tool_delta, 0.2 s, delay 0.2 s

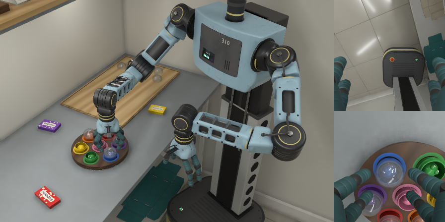R -205 974 1091, 0 100 0, -98 0 -21, 49, tips 18 -33 131, 19 33 131, -19 32 131, -19 -33 131. L 68 916 909, 0 100 0, -64 0 77, 112, tips 19 66 131, 19 -66 131, -19 -66 131, -19 66 131. Base. Camera 1051, 1 59 80, 100 -2 0

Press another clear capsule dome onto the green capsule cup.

R424471495500500500500t500500500i500500499m500500500r500500500 L500500500 B500500500
